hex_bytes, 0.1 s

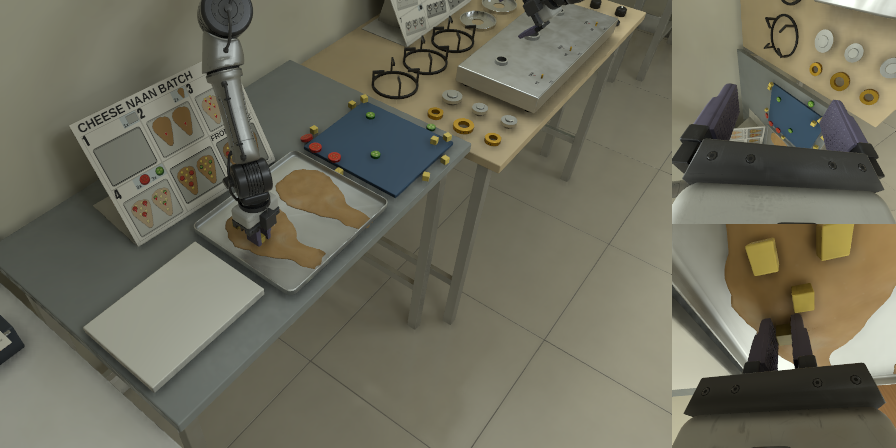R -168 1038 956, 0 100 0, 63 0 78, 18. L 461 774 1474, -54 71 45, 54 71 -46, 94. Base. Camera 1065, 0 72 69, 100 -1 0

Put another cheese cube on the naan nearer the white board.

8017FB7FD800800800ABF800800800800800800000800800800
